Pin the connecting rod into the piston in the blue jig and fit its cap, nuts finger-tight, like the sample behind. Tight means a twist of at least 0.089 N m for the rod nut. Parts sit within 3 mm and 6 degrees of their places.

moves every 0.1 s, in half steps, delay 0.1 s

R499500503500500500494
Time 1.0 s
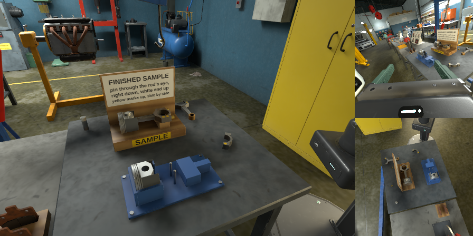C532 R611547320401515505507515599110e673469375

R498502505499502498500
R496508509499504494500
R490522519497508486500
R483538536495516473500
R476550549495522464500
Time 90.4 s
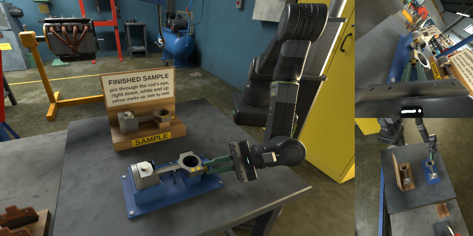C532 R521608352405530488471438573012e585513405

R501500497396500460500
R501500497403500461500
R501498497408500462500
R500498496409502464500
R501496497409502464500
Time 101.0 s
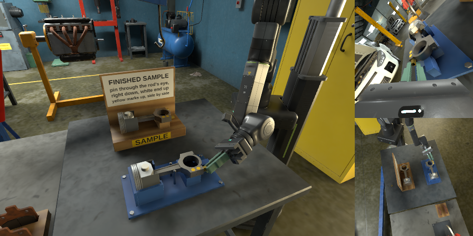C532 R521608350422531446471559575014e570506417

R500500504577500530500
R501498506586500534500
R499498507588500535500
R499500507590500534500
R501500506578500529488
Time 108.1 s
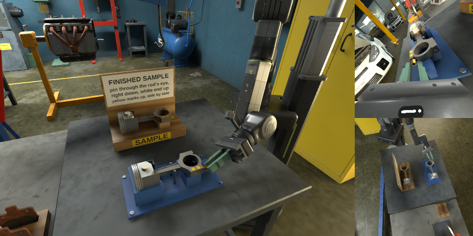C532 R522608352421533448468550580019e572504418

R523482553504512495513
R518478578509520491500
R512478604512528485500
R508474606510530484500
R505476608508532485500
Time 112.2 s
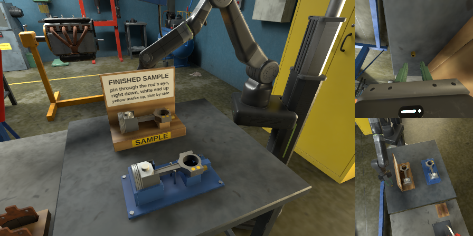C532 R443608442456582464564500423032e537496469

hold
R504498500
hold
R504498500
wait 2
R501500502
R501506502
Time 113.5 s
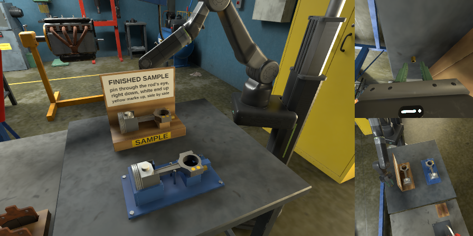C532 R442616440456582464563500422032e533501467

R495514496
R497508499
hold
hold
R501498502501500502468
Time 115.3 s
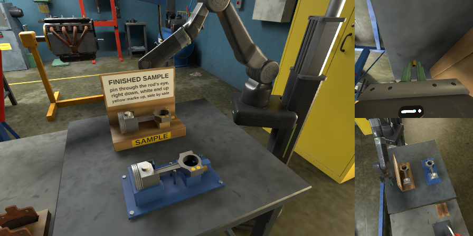C532 R442613442455581464558496418012e536498469

R548480558474534489500
R550486562470538486500
R553488563470540486500
R554488564470538486500
R552486565470538486500
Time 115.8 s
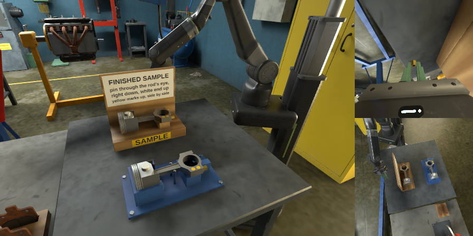C532 R456609458450576459524468409012e544489482

R551486564470538486500
R553488563470538486500
R552488565470538486500
R552486565470540486500
R551488564470540486500
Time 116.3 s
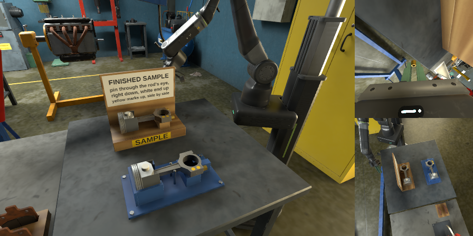C532 R470605476444571458486442420012e553483494

R551488564470538486500
R551488564470538486500
R552488565470538486500
R552488565470538486500
R551488564471540488500
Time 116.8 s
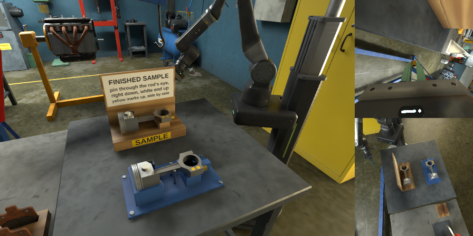C532 R484602494437567460452427452012e563478503

R551488564473540487500
R548490558473536487500
R542492550477530490500
R527494535485520492500
R515496519493512495500
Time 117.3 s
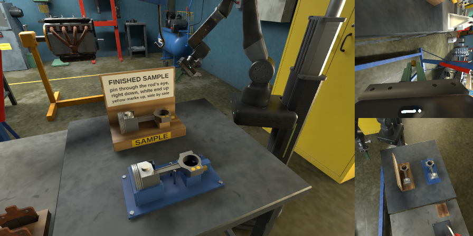C532 R496600510432565465434426489012e571476509

hold
R502500499
R502500499
hold
hold
hold
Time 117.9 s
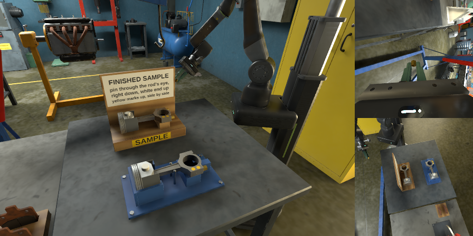C532 R498599511432565467433427493012e572476509

R499500498
R498500496498500501500
hold
hold
B499501500
B495506500
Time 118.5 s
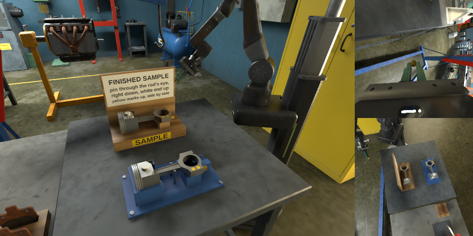C532 R497600511432565466433426494012e572476509

B488516500
B481528500
B474538501
B468544501
B466547501
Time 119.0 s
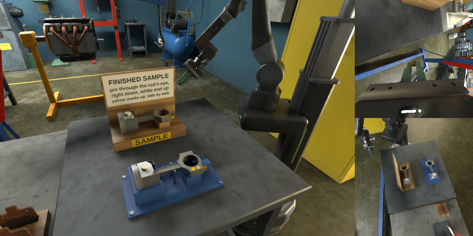C532 R506600493432565466433426493012e581476491

B466547501
B468545500
B472539500
B478530501
B486520501
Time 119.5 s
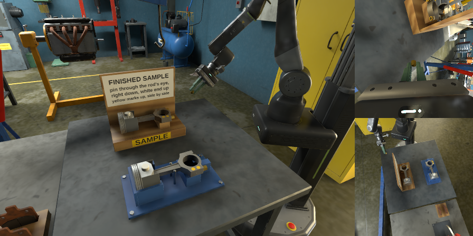C532 R519599468432565466433426493012e594476467

B494509500
B495507499
B490515500
B481527500
B474537499
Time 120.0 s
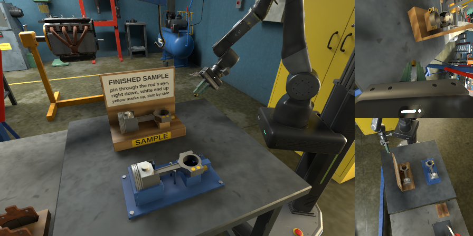C532 R524600459432565465433426494012e598476457

B469543499
B466547499
B466548499
B468546499
B471541500
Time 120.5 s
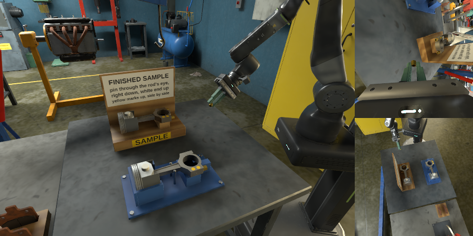C532 R538600432432565466433426494012e612476430

B477533500
R501500502 B484522500
B492511500
B496506500
B492512500
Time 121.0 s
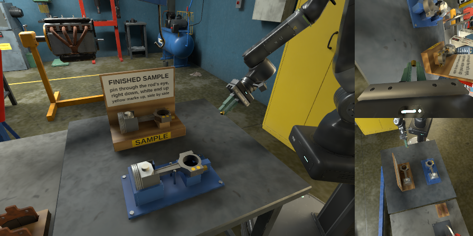C532 R544600420432565466433426494012e619476418

B484524500
B476536500
B470543500
B467548501
B466549501
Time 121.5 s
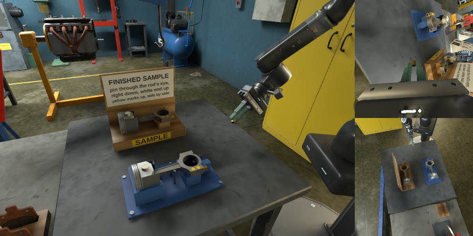C532 R555600398432565466433426494012e629476396

B468548501
B471544500
B475536500
B482527500
B490516500
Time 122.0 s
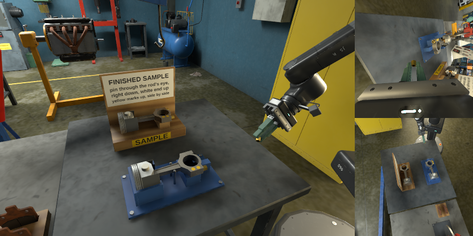C532 R567599374432565466433426493012e640476373

B497507500
B504509501
B509521501
B514535501
B518545501
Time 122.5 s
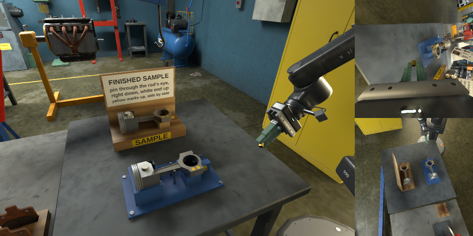C532 R562600365432565465433426493012e636476363

B521552501
B522555501
B522555501
B521552501
B519546501
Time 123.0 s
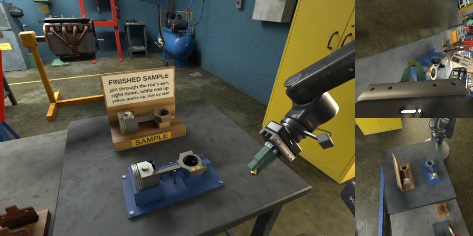C532 R546600336432565465433426493012e621476335

B515538501
B511526500
B505513500
hold
hold
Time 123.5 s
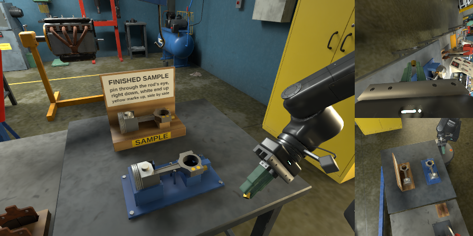C532 R540600325432565465433426493012e614476324

hold
hold
hold
hold
R498500505498504501500
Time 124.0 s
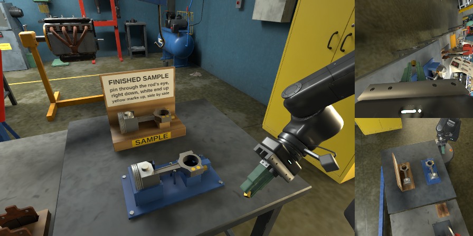C532 R540600325432565465433426493012e614476324

R493500517494508501500
R486498539485520501500
R479498559479530502500
R474500575475538504500
R471500583471542504500
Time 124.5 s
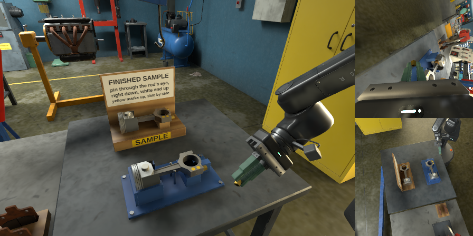C532 R535600338424559471435426519012e611479332

R474502584471542504500
R474502584472542503500
R475504581472540503500
R477508577472540503500
R475514569475538504500
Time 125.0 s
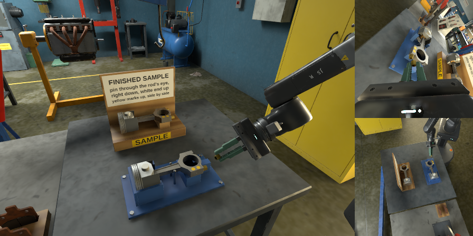C532 R528601361415551488453436561012e607485344

R471518556477534503500
R470520534483524502500
R472520515489516501500
R476518501
R478512493
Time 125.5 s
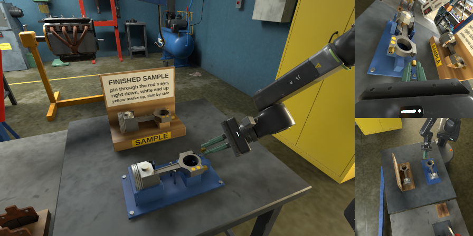C532 R519607369413548498468446578012e601491350

R486506491
R493502495
hold
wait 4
R503498496
hold
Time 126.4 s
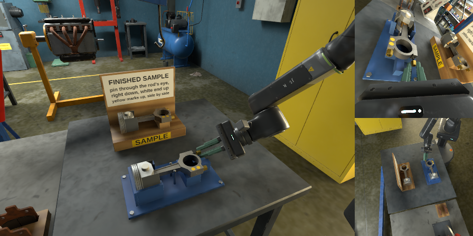C532 R517608369413548498468446578012e599492350

hold
hold
R499498498
R496496497
R495498496
R495498496
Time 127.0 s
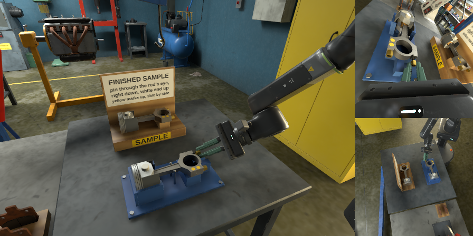C532 R516608368413548498468446578012e598492350

R496498497
R498498496
R497498495
R497496495496500500500
R497498495476498492500
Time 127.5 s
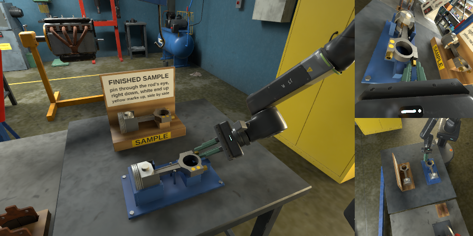C532 R515608368413549497468447578012e598492349

R498498496455498483500
R501498497445500477500
R501496497441500474500
R501498497439500473500
R501498497437500474500
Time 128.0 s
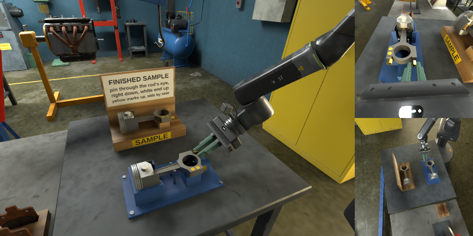C532 R515608367425558469461499592012e596494350

R501496497439502473500
R501496497440502475500
R501496497440500475500
R501496497440500475500
R500496496440502475500
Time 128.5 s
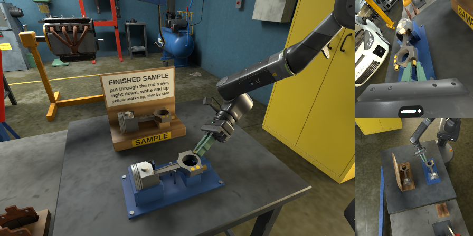C532 R515608367438547437468558575012e590505360

R500496496437502474500
R501494497437502474500
R501494497441502477500
R504496500460502485500
R507496501
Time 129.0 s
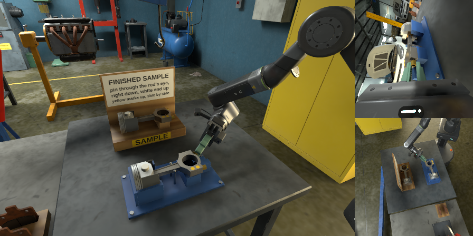C532 R515608366446521419486593534012e585519370

R507496501
hold
R504498500
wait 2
R503498501504500503510
R503498501513500507507
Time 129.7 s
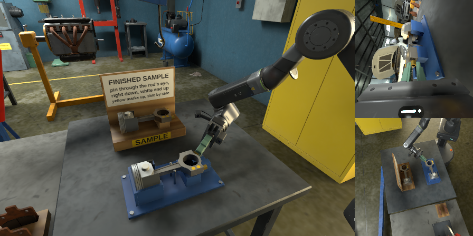C532 R516608367445521419486593534012e585519370

R502500499549504524500
R500502500585506541500
R500502500600506549500
R498500501601504551500
R498500501592502547500
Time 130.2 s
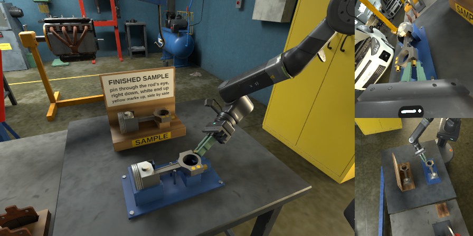C532 R515608367429548449464537586012e593501358

R498498501583500542500
R500498500578500541500
R501498502572498539500
R499498503569496536500
R501498502552498527490
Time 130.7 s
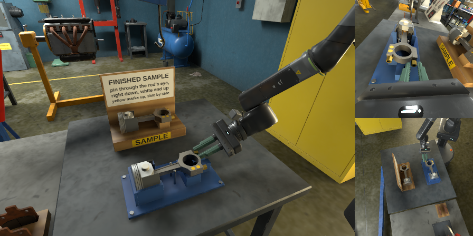C532 R515608368411542483464458583019e596496355

R502498499
R503498496489498497500
R502498495454498481500
R502498495432500473500
R502498495423500468500
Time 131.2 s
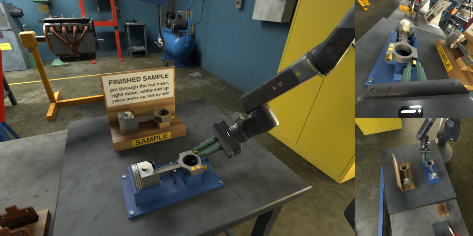C532 R515609368414544474462478590012e596497355

R502498495415500463500
R503496494407502460500
R503496494399502458500
R502494495395502455500
R503494496393500454500
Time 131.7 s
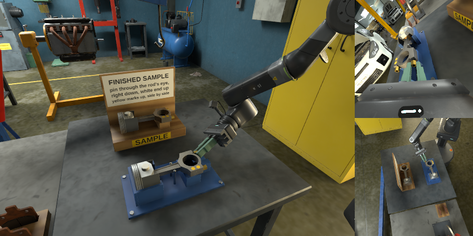C532 R515608366431533436472569567012e590509365

R503494496407500460510
R504496498451502480507
R501498497505502502500
R500500500558502524500
R500502500593502540500
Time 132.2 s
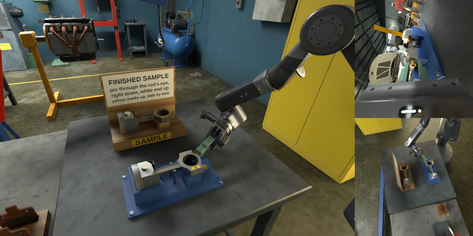C532 R515608366433524430479585549019e588514368

R500502500607500546500
R499500503606500544500
R500500504598500541500
R499500503592500538500
R499498503586500534500
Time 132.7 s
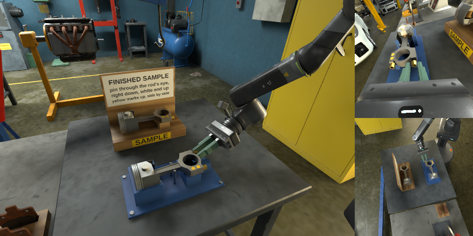C532 R515609367417545467461497592019e595498356

R501496502578500534500
R501496502570500531490
R503498501543500518500
R502498499508500503500
R503500496468498487500
